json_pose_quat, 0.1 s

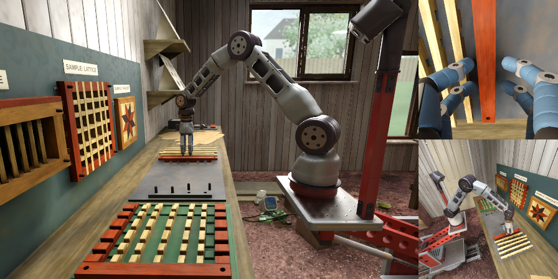R 778 -351 918, 0 0 -100, 0 100 0, 36, tips 19 -26 146, 18 26 147, -18 26 146, -18 -26 146. Camera 657 808 1245, 1 -97 -23, -100 -1 0
{"arm": {"position": [0.778, -0.351, 0.918], "rotation": [0.001, 0.000, -1.000, -0.001], "gripper": 0.036, "thumb": [0.019, -0.026, 0.146], "index": [0.018, 0.026, 0.147], "middle": [-0.018, 0.026, 0.146], "ring": [-0.018, -0.026, 0.146]}}

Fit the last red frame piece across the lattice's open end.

{"arm": {"position": [0.778, -0.351, 0.909], "rotation": [0.000, 0.000, -1.000, 0.001], "gripper": 0.035, "thumb": [0.019, -0.025, 0.146], "middle": [-0.018, 0.025, 0.146]}}
